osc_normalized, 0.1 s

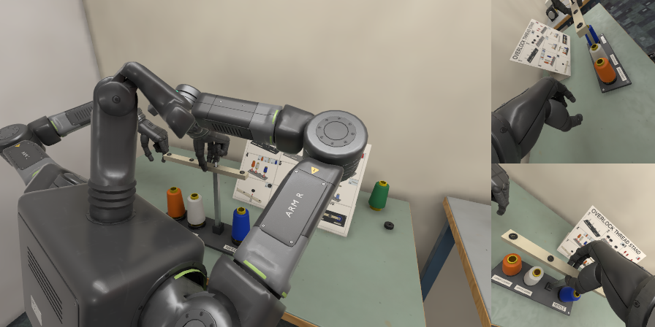R 396 123 987, 0 5 -100, 97 26 2, 17, tips 15 30 124, 23 62 125, 6 62 125, -10 43 56, -22 42 51. L 404 401 908, 0 0 -100, -50 87 0, 17, tips 15 -25 124, 15 -70 126, 6 -43 74, -9 -40 66, -21 -39 59. Base. Camera -30 -364 1333, 68 56 -47, 64 -77 1

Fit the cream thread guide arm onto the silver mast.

[0.000, 0.000, 0.000, 0.000, 0.000, 0.000, 0.95, -0.001, -0.044, 0.013, 0.002, 0.024, 0.006, 0.000, 0.019, 0.007, 0.000, 0.000, 0.000, 0.000, 0.000, 0.000, 0.000, 0.000, 0.000, 0.000, 0.000, 0.000, 0.66, 0.000, 0.000, 0.000, 0.000, 0.000, 0.000, 0.000, 0.000, 0.000, 0.000, 0.000, 0.000, 0.000, 0.000, 0.000, 0.000, 0.000, 0.000]
